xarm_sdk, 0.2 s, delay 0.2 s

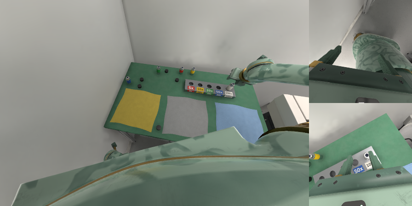R 414 -566 889, 44 -38 -81, -64 -76 0, 48. L 178 183 560, 0 1 -100, 0 -100 -1, 110. Base. Camera 130 -16 1352, 46 -12 -88, -24 -97 0
right.set_servo_cartesian([413.9, -565.5, 889.3, 179.9, -35.6, -40.1])
right.set_gripper_position(372)
left.set_servo_cartesian([177.7, 182.6, 559.6, -179.6, 0.1, -0.1])
left.set_gripper_position(850)
base.move(0.0, 0.0, 0.0)

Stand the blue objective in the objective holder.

right.set_servo_cartesian([445.8, -478.8, 890.7, 179.8, -35.4, -30.8])
left.set_servo_cartesian([177.9, 182.6, 559.5, -179.6, 0.2, -0.1])
